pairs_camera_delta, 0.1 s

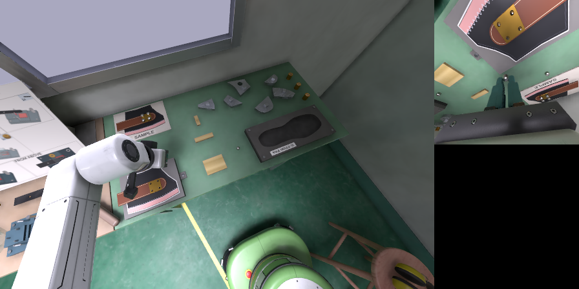R -188 45 492, 2 9 100, -100 -6 2, 12. Base. Head -22 67. Camera 552, 0 -39 -92

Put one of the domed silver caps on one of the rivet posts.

position x=-7 y=+47 z=-19 rotation rx=+0.0 ry=+2.2 rz=+5.4 grip=-12 | base forward=+0 left=+0 turn_left=+0.0 | head pan=+0.1 tilt=+0.0
